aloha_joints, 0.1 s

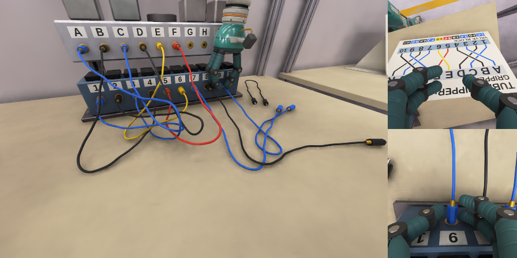R joints 94 59 -92 76 105 -71 -63, 561 -258 64, 2 7 -100, -11 99 7, 19, tips 0 -19 145, 12 17 146, -12 17 146. L joints 88 118 -46 109 122 -115 -83, 264 454 362, -1 1 -100, 30 95 1, 27, tips 0 22 146, 12 -21 147, -12 -21 147. Torso joints 478. Base. Head -20 35. Camera 190 -30 198, 77 -28 -58, -34 -94 0
[1.536, 2.054, -0.800, 1.905, 2.125, -2.015, -1.455, 0.21, 0.000, 0.022, 0.146, 0.012, -0.021, 0.147, -0.012, -0.021, 0.147, 1.649, 1.025, -1.602, 1.320, 1.827, -1.246, -1.097, 0.15, 0.000, -0.019, 0.145, 0.012, 0.017, 0.146, -0.012, 0.017, 0.146, 0.478, 0.000, 0.000, 0.000, -0.350, 0.619]

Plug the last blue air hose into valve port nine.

[1.536, 2.054, -0.799, 1.905, 2.125, -2.015, -1.455, 0.21, 0.000, 0.022, 0.146, 0.012, -0.021, 0.146, -0.012, -0.022, 0.146, 1.650, 1.026, -1.602, 1.321, 1.827, -1.247, -1.096, 0.18, 0.000, -0.021, 0.145, 0.012, 0.019, 0.147, -0.012, 0.019, 0.146, 0.478, 0.000, 0.000, 0.000, -0.351, 0.619]
